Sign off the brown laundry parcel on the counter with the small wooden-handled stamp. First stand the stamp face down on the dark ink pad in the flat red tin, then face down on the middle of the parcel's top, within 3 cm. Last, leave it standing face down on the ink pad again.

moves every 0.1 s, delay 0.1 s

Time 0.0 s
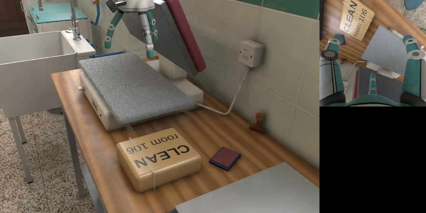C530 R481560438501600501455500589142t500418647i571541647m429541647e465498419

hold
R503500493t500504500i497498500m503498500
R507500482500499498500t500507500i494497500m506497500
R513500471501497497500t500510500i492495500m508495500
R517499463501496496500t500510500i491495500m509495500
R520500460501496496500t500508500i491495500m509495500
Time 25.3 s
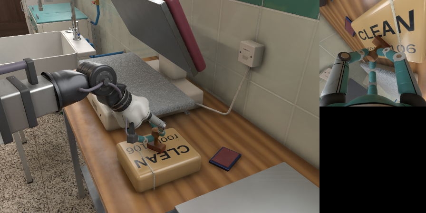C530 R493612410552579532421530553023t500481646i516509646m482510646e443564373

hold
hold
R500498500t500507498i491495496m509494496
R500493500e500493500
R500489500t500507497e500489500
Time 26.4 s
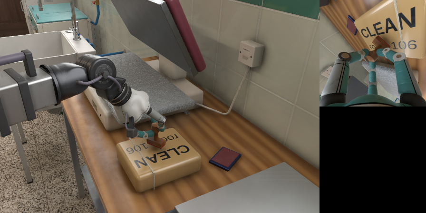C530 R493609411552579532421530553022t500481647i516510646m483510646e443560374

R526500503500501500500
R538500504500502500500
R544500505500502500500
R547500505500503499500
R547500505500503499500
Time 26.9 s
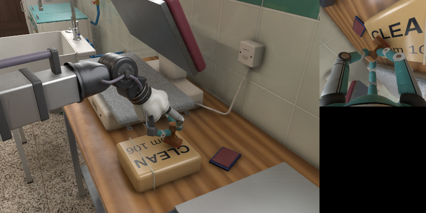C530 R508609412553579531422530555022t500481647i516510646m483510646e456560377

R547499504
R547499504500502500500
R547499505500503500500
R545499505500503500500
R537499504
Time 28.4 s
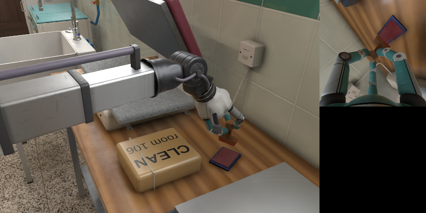C530 R545611416555579528426531560022t500481647i516509646m483510646e490562385

R500528500e503523502
R500527500e502522502
R500523500e499522500
R500516500e497518499
hold
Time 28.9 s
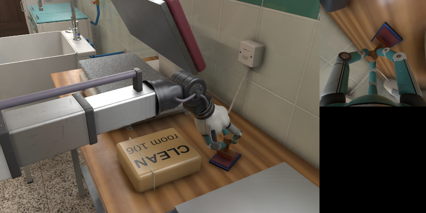C530 R545625416555579528426531560022t500481647i516509646m483510646e491577385

Rt500509496m511494495
Rt500510495i492496496m512494494
Rt500511495i491495496m514492493
Ri492495497m512493494
Rt500506498i495497498m507495497
Rt500501500i499499500m501499500
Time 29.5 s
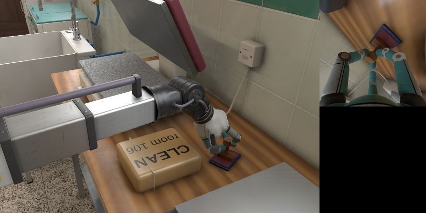C530 R545625416555579528426531560023t500480647i515508646m482510647e491577385

Rt500499500i501500500m499500500
hold
Rt500499499i501501499m500501499
Rm499501500
Rt500496500i504502500m497502500
Rt500493500i508505501m494504500
Rt500490500i511506501m491505500
Rt500492500i509505501
hold
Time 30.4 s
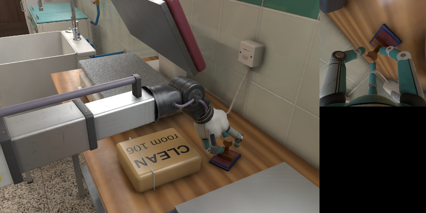C530 R545625416555579528426531560046t500469646i526515646m473516647e491577385

Ri503502500
Rt500499500
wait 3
R500497499
R500491499e499491500
R500482500e499484500
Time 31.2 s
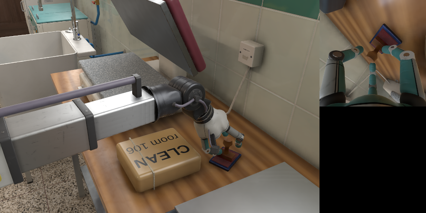C530 R545625416555579528426531560051t500466646i529517647m471517647e490576385

R500476500e498478500
R500471500e496477499
R500470500e496477499
R500472500e497478499
R500474500e499478500
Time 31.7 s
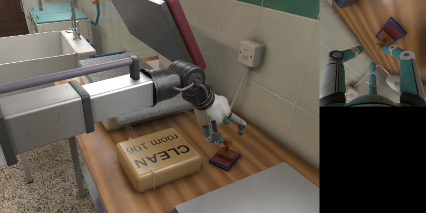C530 R545612416557577528427532560051t500466646i529517647m471517647e490563384

R500474500e500478500
R500474500e499478500
R500476500e500478501
R500481500e503478502
R500488500e502487501
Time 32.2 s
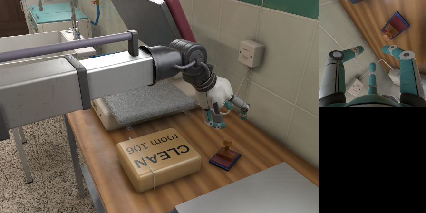C530 R545600416556578528426531560051t500466646i529517647m471517647e490551385

hold
hold
hold
hold
hold
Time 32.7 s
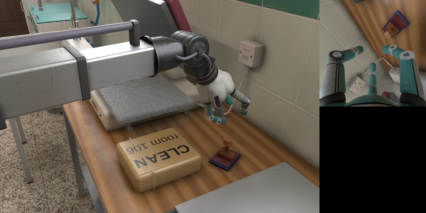C530 R545598416555579528426531560051t500466646i529517647m471517647e490549385

hold
hold
hold
hold
hold
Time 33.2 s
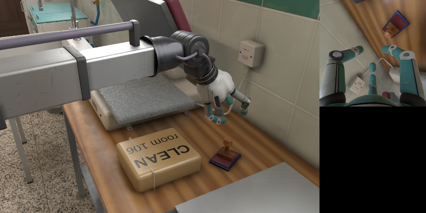C530 R545598416555579528426531560051t500466646i529517647m471517647e490549385

hold
hold
hold
hold
hold
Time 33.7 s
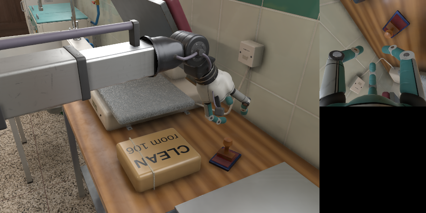C530 R545598416555579528426531560051t500466646i529517647m471517647e490549385

done
